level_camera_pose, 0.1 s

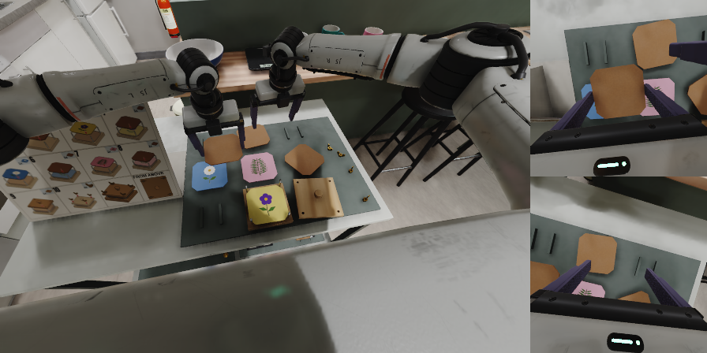R 28 422 508, -8 96 26, 95 0 30, 128. L -137 429 384, -4 99 15, 97 0 25, 117. Base. Head -10 57. Camera 528, 0 84 54, 100 0 0
R507606377492596526595500530128 L466607346496599515597500525117 B500500500 E500500

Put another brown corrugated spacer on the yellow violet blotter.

R507605381491595528595500531128 L475608336497599515597500523116
